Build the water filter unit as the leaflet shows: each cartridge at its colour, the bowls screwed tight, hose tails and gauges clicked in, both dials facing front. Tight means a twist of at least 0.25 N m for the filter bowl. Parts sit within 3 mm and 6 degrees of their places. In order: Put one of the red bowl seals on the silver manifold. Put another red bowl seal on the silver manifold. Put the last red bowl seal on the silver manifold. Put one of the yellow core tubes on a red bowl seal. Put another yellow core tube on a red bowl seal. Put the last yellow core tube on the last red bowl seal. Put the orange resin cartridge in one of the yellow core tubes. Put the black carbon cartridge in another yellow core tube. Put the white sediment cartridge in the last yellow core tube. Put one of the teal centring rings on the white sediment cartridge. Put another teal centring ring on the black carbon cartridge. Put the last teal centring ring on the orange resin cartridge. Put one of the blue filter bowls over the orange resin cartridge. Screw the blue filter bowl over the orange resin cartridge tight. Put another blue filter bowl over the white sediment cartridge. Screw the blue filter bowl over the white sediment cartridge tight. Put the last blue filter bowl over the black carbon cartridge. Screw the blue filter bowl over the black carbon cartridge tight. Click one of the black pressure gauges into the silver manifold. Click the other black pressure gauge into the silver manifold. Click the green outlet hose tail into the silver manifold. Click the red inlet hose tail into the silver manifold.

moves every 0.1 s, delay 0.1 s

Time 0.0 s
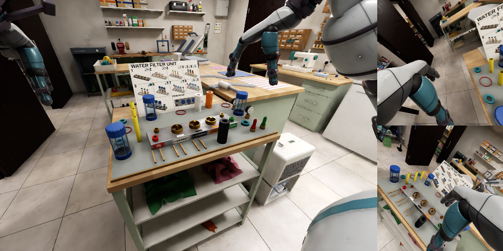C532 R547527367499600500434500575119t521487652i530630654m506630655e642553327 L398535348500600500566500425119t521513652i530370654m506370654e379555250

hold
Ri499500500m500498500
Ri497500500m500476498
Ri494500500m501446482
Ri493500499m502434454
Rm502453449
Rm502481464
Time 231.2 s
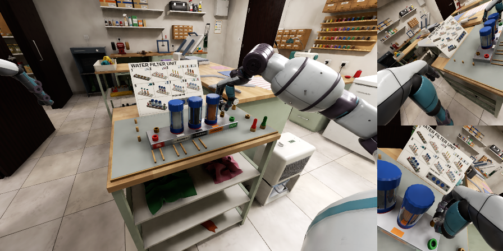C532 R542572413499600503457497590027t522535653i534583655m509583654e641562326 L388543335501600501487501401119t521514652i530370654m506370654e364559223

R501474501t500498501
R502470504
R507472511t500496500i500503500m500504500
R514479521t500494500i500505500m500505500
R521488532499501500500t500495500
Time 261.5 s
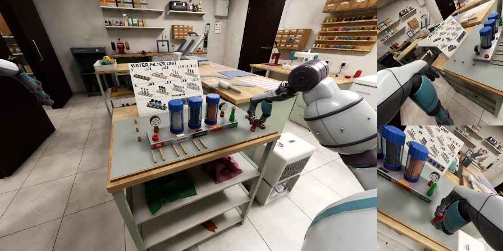C532 R575583391499600500462500592006t521544653i534569655m509571654e642602302 L388543335501600501487501401119t521514652i530370654m506370654e364559223

R500494500t501511497m500495498
R500483500t501512496i498493497m499494497
R499472500t501514495i498492497m499492496
R497465499500499500500
R488464497500496499500m500492497
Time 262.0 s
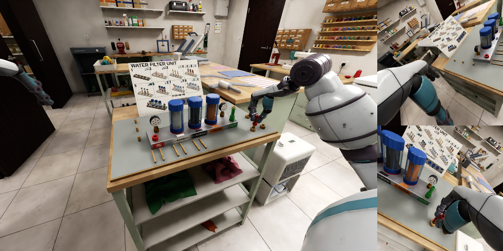C532 R575573391499600500461499592002t522547652i534569654m508571654e642596307 L388543335501600501487501401119t521514652i530370654m506370654e364559223

R476466494499493499500
R464472491499490499500
R455477489499488500500t501514495i498492497m499491496
R451482488499486500500t501517494i498491496m499490495
R449484487499486500500t502519493i498490496m499489495
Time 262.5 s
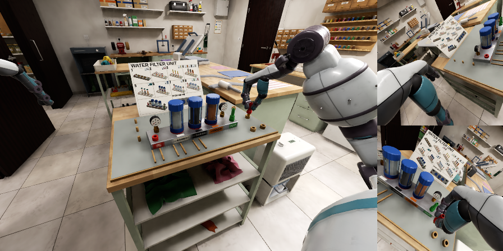C532 R559560387501600499448501585002t522547652i534569654m508570654e642579319 L388543335501600501487501401119t521514652i530370654m506370654e364559223

R449485487500486500500t502520493i498489496
R448485487500486500500
R448486487499485500500m500489495
R448486487499485500500
R448485487499486501500
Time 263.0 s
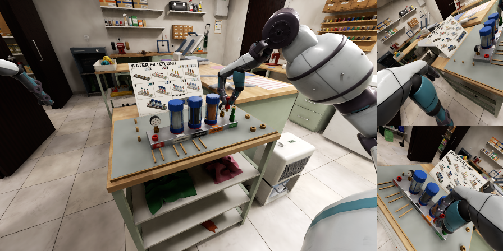C532 R530551380504600499426504567001t522548652i534568654m508570654e640554330 L388543335501600501487501401119t521514652i530370654m506370654e364559223

R448485487500486501500
R448486487500486501500
R448486487499485501500
R448485487499485501500e475439511
R448485487500486501500e470445511
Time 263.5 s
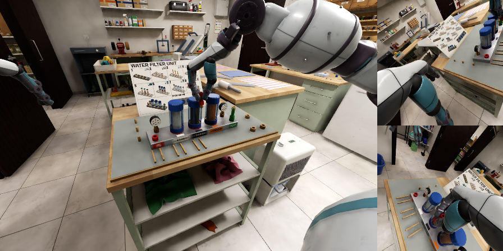C532 R504544373506600499411506546001t522548652i534568654m509570654e630519336 L388543335501600501487501401119t521513652i530370654m506370654e364559223

R448486488500486501500e466449511
R448486487500486500500e463452510
R449487488500486501500
R451490488500486501500
R458495490500488501500
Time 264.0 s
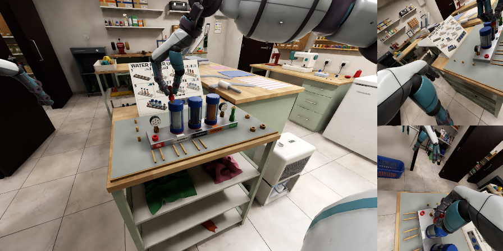C532 R478537366507600501403507523001t522548652i534568654m509570654e610494341 L388543335501600501487501401119t521514652i530370654m506370654e364559223

R467504492500491501500t500519493i497491497m499488494
R478515495500494501500
R489527498
R496539500
R500547500t500516494m500489494
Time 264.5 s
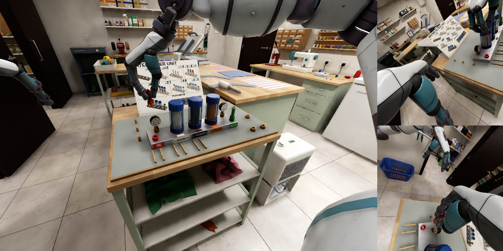C532 R467546364507600502401507514001t522548652i533568655m508570654e602491345 L388543335501600501487501401119t521514652i530370654m506370654e364559223

R500548500t500514495i499492497m500490495
R500544500t500516494i499491496
R500535500500499500500t500519493i498490496m500488494
R500525500
R500516500t500517494i498492497m500489494
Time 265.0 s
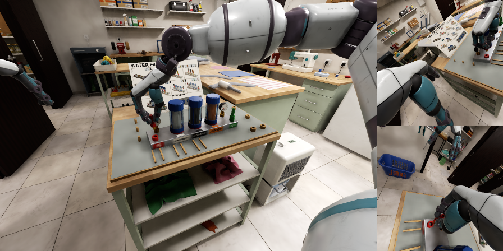C532 R467565363507600501401507513001t522548652i534567654m509570654e601497347 L388543335501600501487501401119t521514652i530370654m506370654e364559223

R500509500t499512496i498494498m500491496
hold
R500501500
Rm499491495
hold
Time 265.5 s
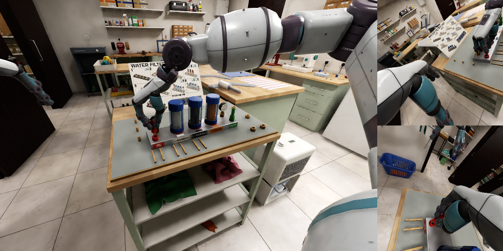C532 R467569364507600502401506513001t522547653i534568654m509570654e601498348 L388543335501600501487501401119t521514652i530370654m506370654e364559223

hold
R501501500500500501500
R502502499500500503500
R503502499501500504500
R503502500501500504500
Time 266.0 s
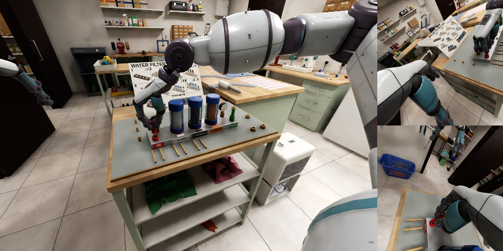C532 R468570363504600502401503513001t522547653i534568654m508570654e604500347 L388543335501600501487501401119t521514652i530370654m506370654e364559223

R502503500500500503500
R501505500500500502500
R500506500
R500505500
R500505500
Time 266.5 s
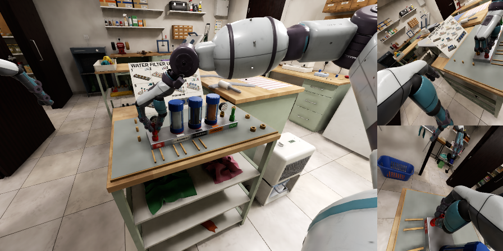C532 R468572363500600503401500513002t522547653i534568654m508570654e606502347 L388543335501600501487501401119t521513652i530370654m506370654e364559223

R500506500
R500507500t499513495m500490495
R500506500t499516494i498493497m500489494
R501506500t500518494i498491497m499488494
R501506500t500519493i498491496m499487493
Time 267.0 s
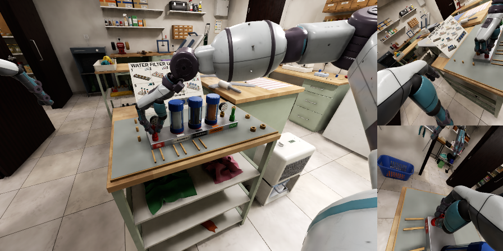C532 R468575363500600503401500513001t522547652i534568654m509570654e606503348 L388543335501600501487501401119t521514652i530370654m506370654e364559223

R501506500e500505502
R500507500
R500500500
hold
hold
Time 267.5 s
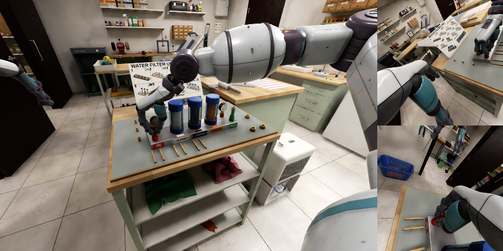C532 R468575364500600503401500513001t522548652i534568654m508570654e606504348 L388543335501600501487501401119t521514652i530370654m506370654e364559223

hold
hold
hold
R501499499
hold
hold
R500498499
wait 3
Rt500509497i499496499m500493497
Rt501500500i500499500m500499500
Rt500499500i500501500m500501500
hold
Rt500499499i500501499m500501499
R500499499t500499500
Rt500495500i500505500m500505500
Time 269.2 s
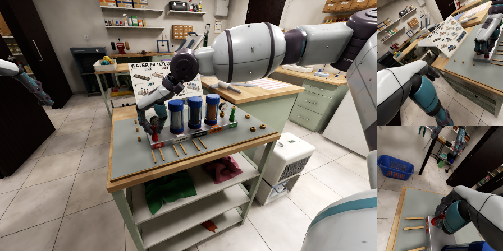C532 R468575363500600502401500513006t522545652i534570654m508573654e606504348 L388543335501600501487501401119t521514652i530370654m506370654e364559223

Ri500507500m501506500
Rt500495501i499507501m501506501
Ri499503501
R500495500m500499500
R500485500i500499500
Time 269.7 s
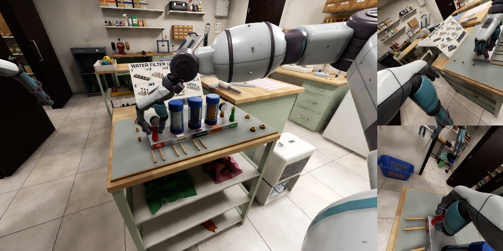C532 R468574363500600502401500513019t522539653i533577655m509579655e606503348 L388543335501600501487501401119t521514652i530370654m506370654e364559223

R502471501m500498500
R504459501
R507453502t500497500i500503500m500503500
R510451504499500500500t500493500i500507500m500507500
R514451506t500490500i500510500m500509500
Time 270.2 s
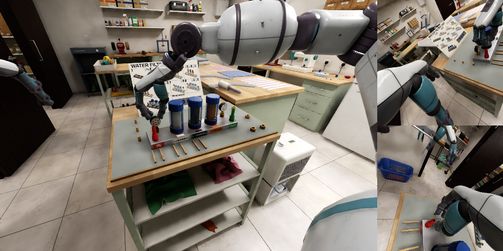C532 R471554364500600502401499513023t522536653i533580655m509580654e609500345 L388543335501600501487501401119t521514652i530370654m506370654e364559223

R517452507t500489500i500511500m500510500
R518453508499500500500t500490500i500510500m500510500
R518454507i500506500
R516458507m500503500
R514465506499500499500
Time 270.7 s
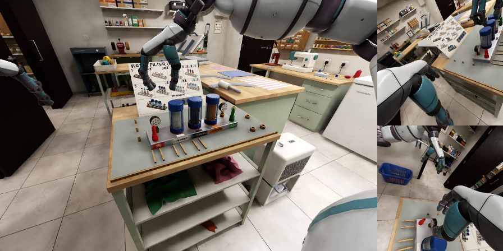C532 R480528368499600501401499513049t522523653i534593655m509593654e614498341 L388543335501600501487501401119t521514652i530370654m506370654e364559223

R513475506
R511484505499500500500
R508495504
R504505502
R501507501
